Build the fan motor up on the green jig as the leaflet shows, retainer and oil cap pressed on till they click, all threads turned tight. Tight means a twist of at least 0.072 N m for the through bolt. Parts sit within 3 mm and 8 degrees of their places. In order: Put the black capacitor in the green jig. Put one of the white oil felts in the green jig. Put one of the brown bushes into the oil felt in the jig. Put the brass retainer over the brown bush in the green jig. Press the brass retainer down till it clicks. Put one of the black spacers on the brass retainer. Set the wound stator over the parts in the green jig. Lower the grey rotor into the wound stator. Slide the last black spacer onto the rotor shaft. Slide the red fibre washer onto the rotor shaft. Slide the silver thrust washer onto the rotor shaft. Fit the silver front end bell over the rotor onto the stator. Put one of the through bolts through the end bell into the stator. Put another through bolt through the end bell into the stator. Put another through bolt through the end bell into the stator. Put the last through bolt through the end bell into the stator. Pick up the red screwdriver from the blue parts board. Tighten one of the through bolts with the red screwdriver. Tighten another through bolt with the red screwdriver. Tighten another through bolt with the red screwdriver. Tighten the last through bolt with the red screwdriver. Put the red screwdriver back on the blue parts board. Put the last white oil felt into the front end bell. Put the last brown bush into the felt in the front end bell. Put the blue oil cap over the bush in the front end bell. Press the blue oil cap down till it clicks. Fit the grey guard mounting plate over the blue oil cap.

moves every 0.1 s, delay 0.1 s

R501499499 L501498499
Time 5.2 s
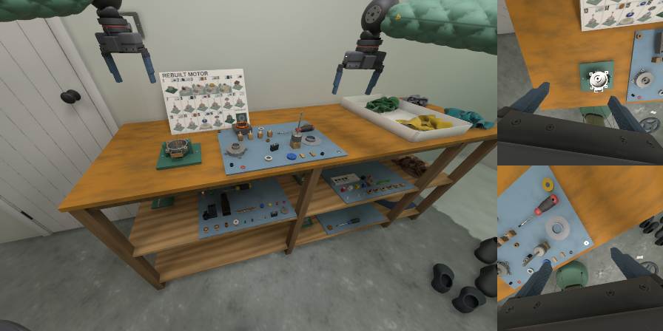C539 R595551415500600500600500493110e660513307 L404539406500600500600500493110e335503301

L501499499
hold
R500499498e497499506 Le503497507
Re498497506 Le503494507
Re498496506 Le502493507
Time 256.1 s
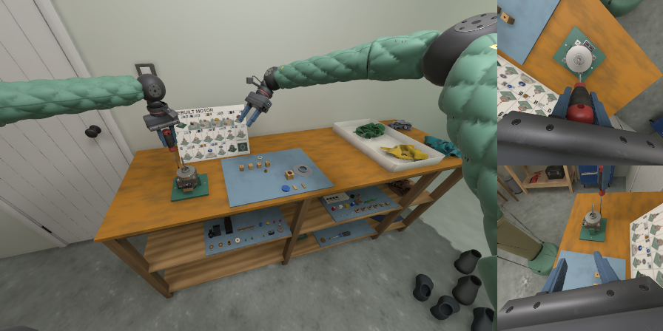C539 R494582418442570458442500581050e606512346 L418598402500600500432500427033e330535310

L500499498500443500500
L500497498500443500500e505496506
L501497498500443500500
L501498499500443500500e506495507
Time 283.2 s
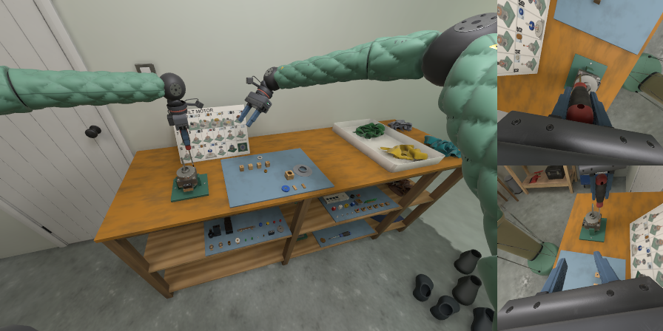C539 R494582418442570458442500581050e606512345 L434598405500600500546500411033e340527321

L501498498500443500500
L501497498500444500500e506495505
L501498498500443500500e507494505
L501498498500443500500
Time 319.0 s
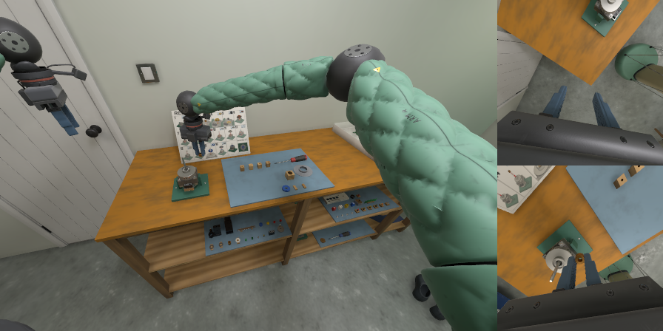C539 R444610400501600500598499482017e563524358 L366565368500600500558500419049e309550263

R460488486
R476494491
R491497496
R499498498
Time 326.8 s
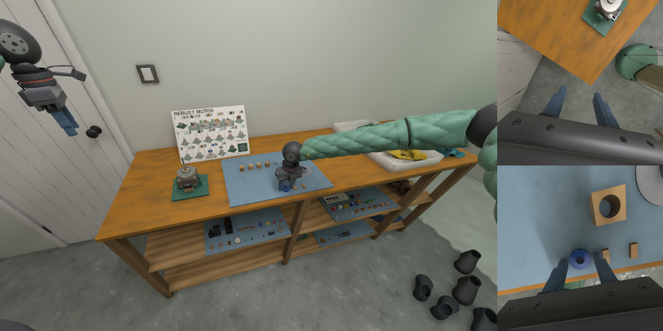C539 R545655392500600500597500525048e644545334 L365566368500600500558500419049e308550263

R501498499500500501483
hold
R501499499500500500500
hold
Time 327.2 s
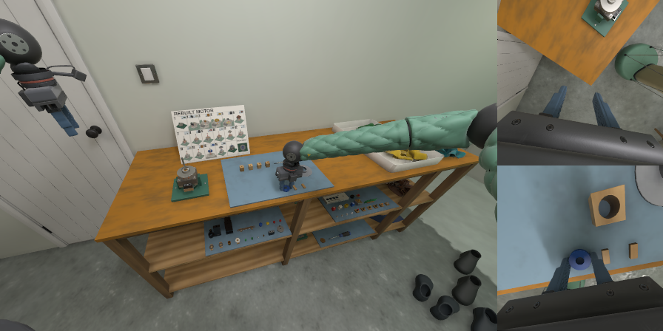C539 R545655392500600500597500525038e644545334 L365566368500600500558500419049e308550263

R500494499
R498485499
R487476500500500500490
R468469500499500500500e475487516
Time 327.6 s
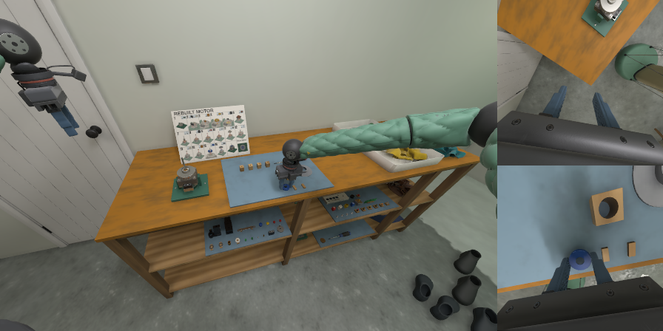C539 R544652392500600500597500525038e644544334 L365566368500600500558500419049e308550262

R451465501e462485524
R444465501499500499500e457486526
R442465501498500500500e453487526
R444466501498500500500
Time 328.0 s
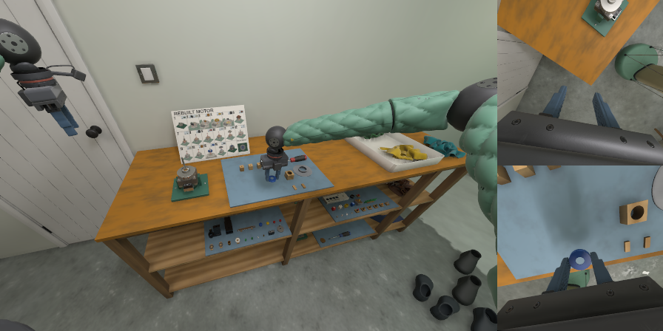C539 R524638393501600498597499525038e632537341 L365566368500600500558500419049e308550262

R444465502
R443465500499500500500
R444466501499500500500e449490519
R444466501499500500500e447489517
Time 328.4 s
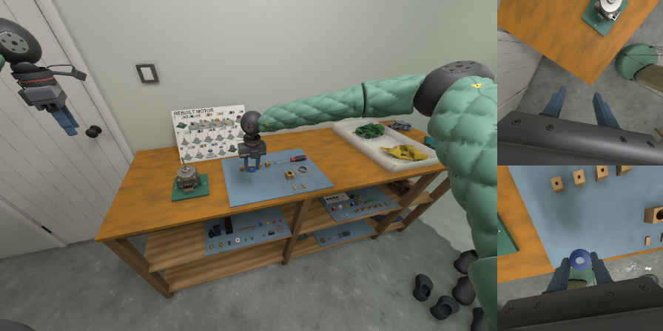C539 R501624394501600496597500525038e615530349 L366565368500600500558500419049e308550263

R443465501498500500500e446489515
R443465501e444493514
R442465501499500500500e443493512
R444466500499500500500e443495510
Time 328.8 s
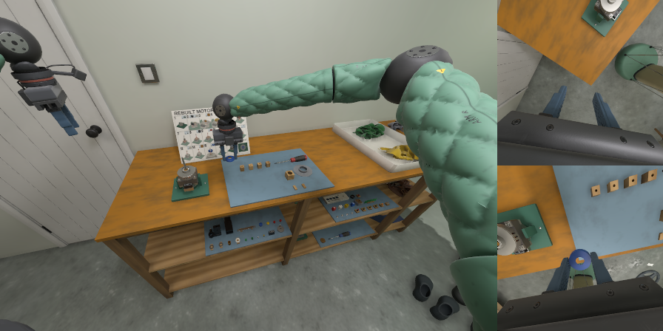C539 R477610395502600494597500524038e594524354 L366566368500600500558500419049e309550263

R445465501e443494507
R443465501499500500500e439495505
R442466501499500500500e436498504
R442468501499500500500e437500501
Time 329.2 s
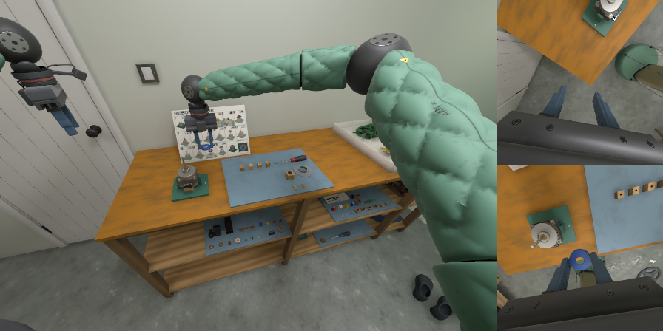C539 R453597396502600492597500524038e573519356 L366565368500600500558500419049e309550263

R445480501499500500500e438506500
R451503500499500500500e441517501
R466526500e455527504
R484542500e473532506
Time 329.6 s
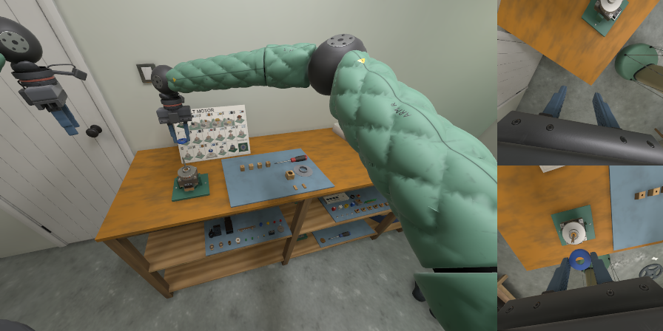C539 R432593397503599490597500524038e551520357 L367565368500600500558500419049e309550263

R498547500e485532507
R502541499e489528505
R502534498
R501533497
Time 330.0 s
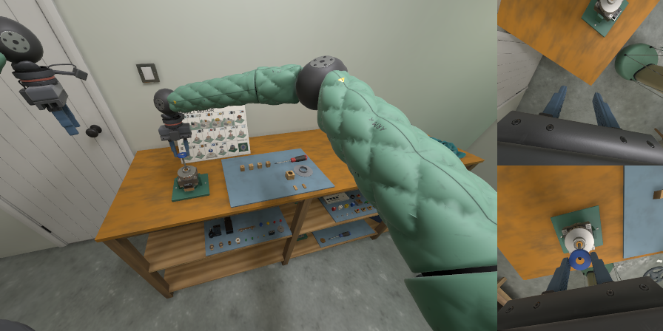C539 R429611397503599490597500524038e546529358 L367565368500600500558500419049e309549263

R500529498
R501525499
R502517500
R502507499
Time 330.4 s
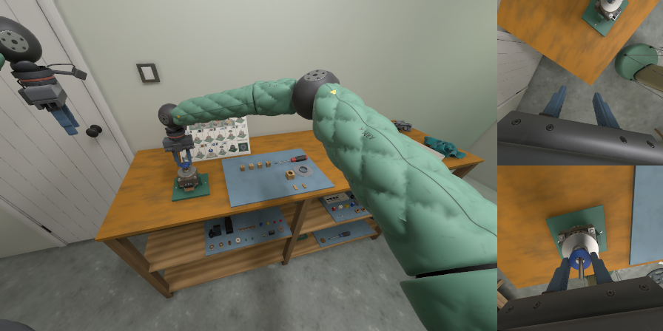C539 R429623396503599490597500524038e545536360 L367565368500600500558500419049e309550263

hold
hold
hold
R501500499
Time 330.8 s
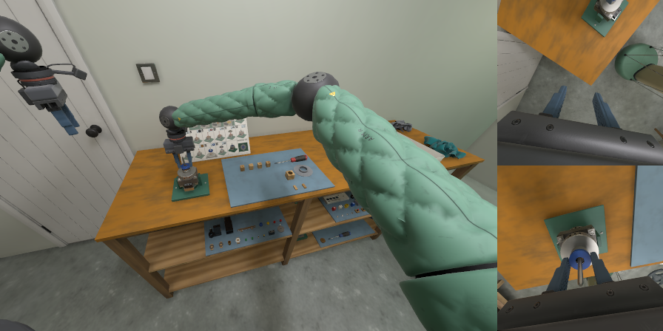C539 R429624396503599490597500524038e545537360 L367565368500600500558500419049e309550263

R501502499
R501503499
R501502499
R501501498
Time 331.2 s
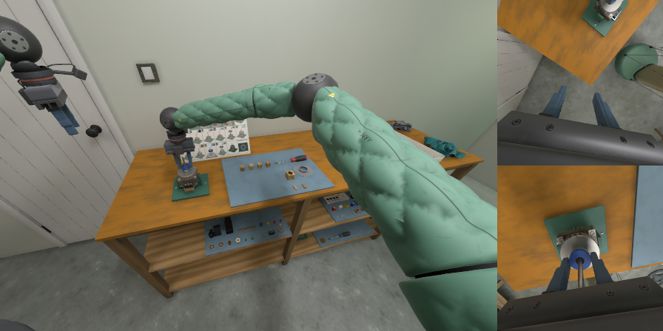C539 R429625396503599490597500524038e545538360 L367565368500600500558500419049e309550263

R501500497
R502500496
hold
R501499498503500501500
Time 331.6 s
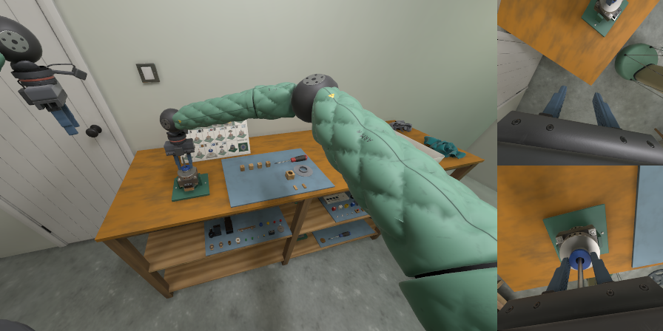C539 R429626396502599490597500524038e545538360 L367565368500600500558500419049e309550263

R501499498506500502500
R501499498507500502500
R501499499506500501500
hold
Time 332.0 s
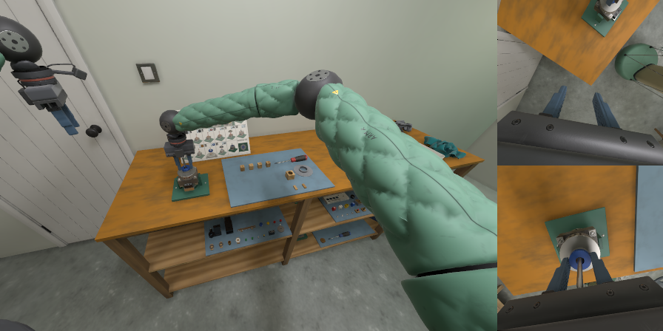C539 R429626396500600498597500524038e546536360 L367565368500600500558500419049e309550263

hold
R501500499
R501500499501500501510
R501500499501500501505
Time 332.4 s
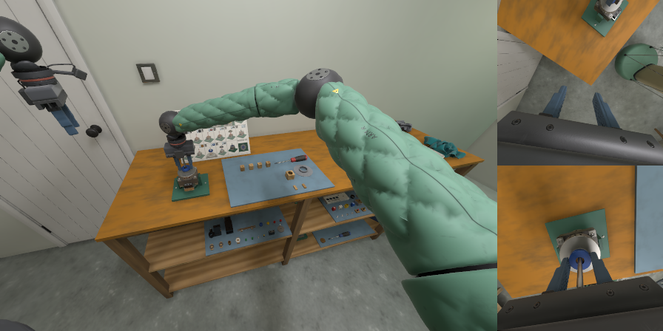C539 R429627396500600500597500524038e546535360 L367565368500600500558500419049e309550263

R501498499500500500500e490505500
Re489506500
R501498498
hold
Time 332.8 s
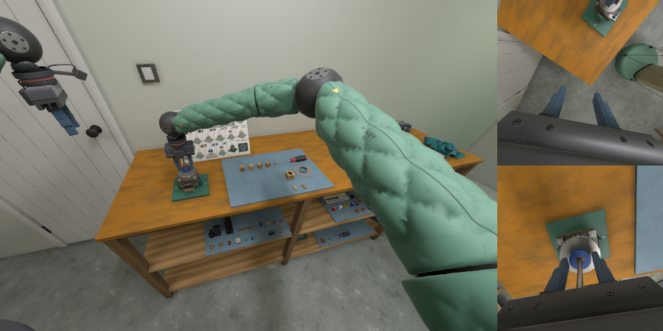C539 R429627396500600500597500524043e546535360 L367566368500600500558500419049e309550263

R501498499
R501495499
R501493499
R501491499
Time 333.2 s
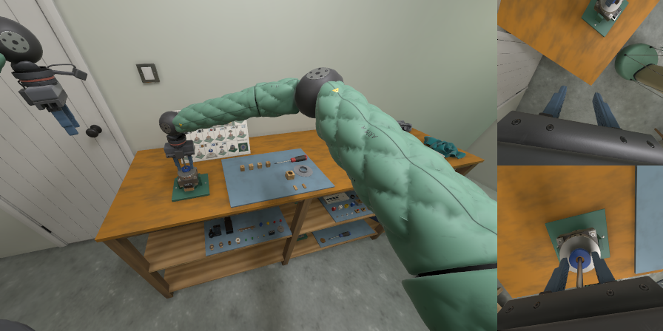C539 R429627396500600500597500524043e546535360 L367566368500600500558500419049e309550263

R501492499
R501494499
hold
R501499499500500500477
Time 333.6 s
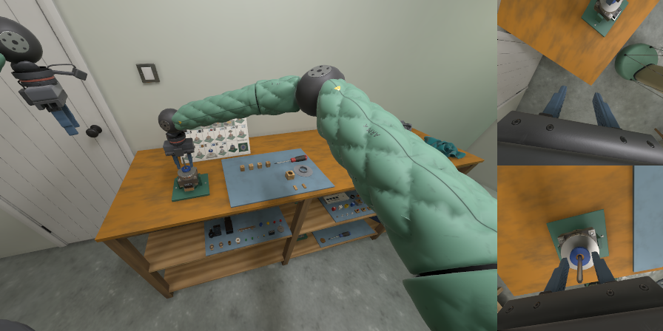C539 R429624396500600500597500524043e547534360 L367565368500600500558500419049e309550263

hold
hold
hold
R501498498
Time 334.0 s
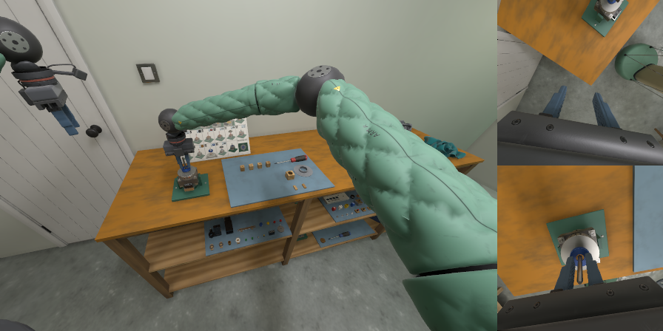C539 R429625396500600500597500524020e547534360 L367566368500600500558500419049e309550263

hold
hold
R501502499
R501505499
R501507499
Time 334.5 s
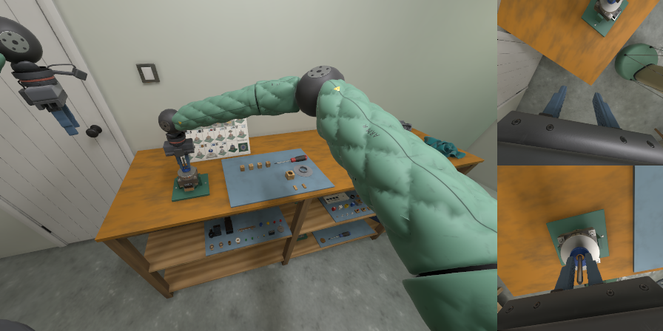C539 R429625396500600500597500524020e547534360 L367565368500600500558500419049e309550263

R501505499
hold
R501502499
R501498499
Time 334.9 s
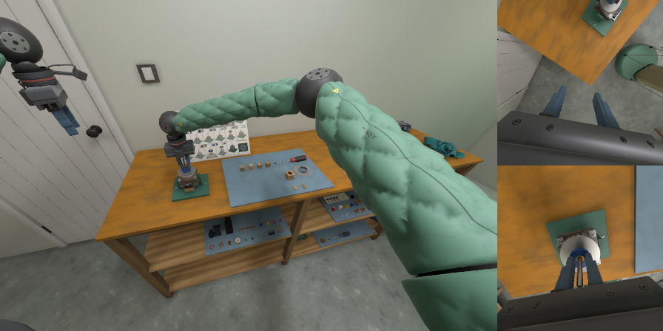C539 R429627396500600500597500524020e546535360 L367565368500600500558500419049e309550263

R501494499
hold
R501495498
hold
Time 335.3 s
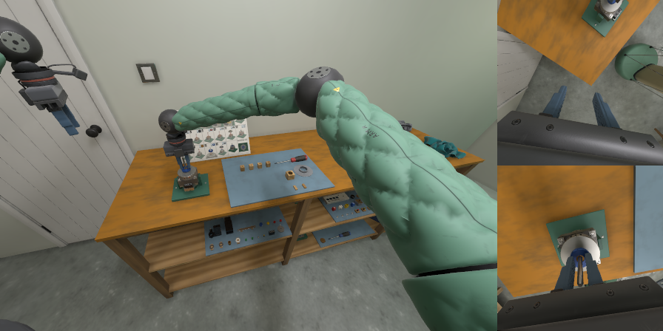C539 R429625396500600500597500524020e547534360 L367566368500600500558500419049e309550263

hold
R501489499
R501478499
R501459499e496485496
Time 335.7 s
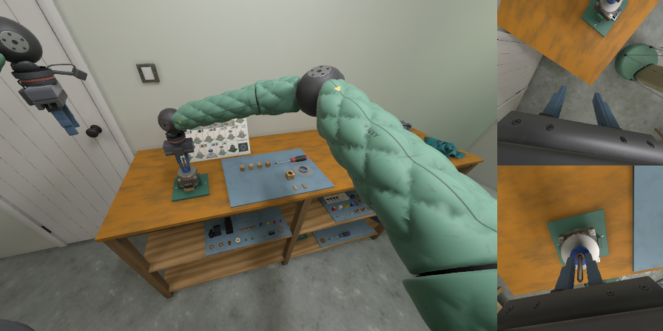C539 R429623396500600500597500524020e547534360 L367565368500600500558500419049e309550263

R503445499e498477494
R511437501e505472493
R523442503500500500539
R541460508
